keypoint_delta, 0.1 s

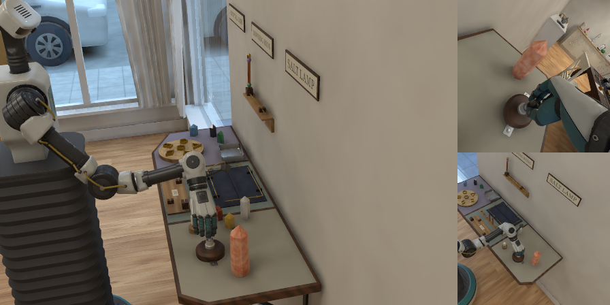R -103 960 1379, 0 100 1, 27 1 -96, 13, tips 16 34 124, 21 62 125, 3 63 125, -12 57 122, -27 59 109. Base. Camera 1049, -2 44 90, 100 4 0

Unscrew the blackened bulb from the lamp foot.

R499500501495500481504499516t500516494i499488496m501493498r500500500l500500500 B500500500
